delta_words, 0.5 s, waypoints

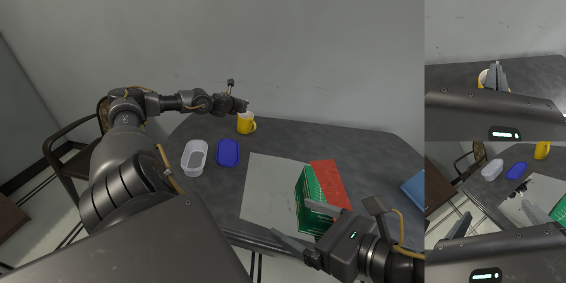R 177 366 197, -52 47 71, 81 1 58, 110. L 149 375 764, 59 32 74, 78 0 -62, 2. Camera 545, 0 62 78, 100 0 0

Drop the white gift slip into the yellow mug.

R near 1 tipaway 0 L right 25 down 36 away 23 tipaway 3 tipright 3 close 1
